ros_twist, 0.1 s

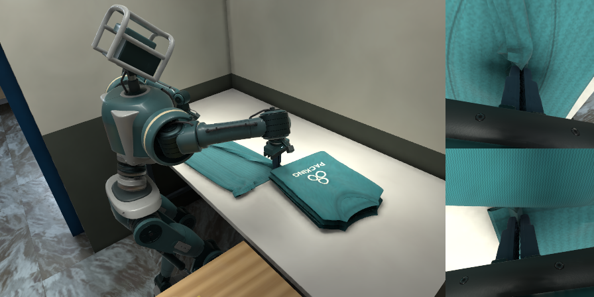R 484 -206 827, 0 1 -100, -99 -16 -1, 4. L 294 270 835, -9 -1 -100, -98 -15 9, 3. Base. Camera -251 -1057 1640, 42 74 -53, 84 -54 -9

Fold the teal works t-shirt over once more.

right_twist: {linear: {x: -0.002, y: -0.002, z: -0.008}, angular: {x: 0.00, y: 0.05, z: 0.00}}
right_gripper: {position: 0.014}
left_twist: {linear: {x: -0.012, y: -0.003, z: -0.017}, angular: {x: 0.00, y: 0.04, z: 0.00}}
left_gripper: {position: 0.018}
cmd_vel: {linear: {x: 0.000, y: 0.000}, angular: {z: 0.00}}
